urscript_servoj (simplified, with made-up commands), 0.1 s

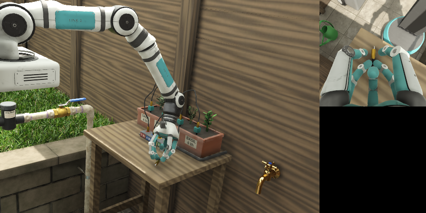R joints 13 79 67 -26 62 -63, 544 -214 840, -47 -28 -84, 28 85 -44, 26, tips 0 -34 147, 34 -11 147, 6 6 144, 13 -17 93, -8 -5 144. Torso joints 865. Camera -270 -1042 1432, 65 69 -31, 75 -66 10
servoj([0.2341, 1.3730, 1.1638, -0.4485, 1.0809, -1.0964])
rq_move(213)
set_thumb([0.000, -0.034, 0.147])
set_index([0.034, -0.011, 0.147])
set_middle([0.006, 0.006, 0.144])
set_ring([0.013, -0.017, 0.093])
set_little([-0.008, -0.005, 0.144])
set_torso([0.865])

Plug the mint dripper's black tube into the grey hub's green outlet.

servoj([0.2340, 1.3736, 1.1630, -0.4485, 1.0813, -1.0965])
rq_move(229)
set_thumb([0.000, -0.014, 0.147])
set_index([0.024, -0.008, 0.149])
set_middle([-0.007, -0.010, 0.129])
set_ring([0.013, -0.017, 0.094])
set_little([0.011, 0.004, 0.129])
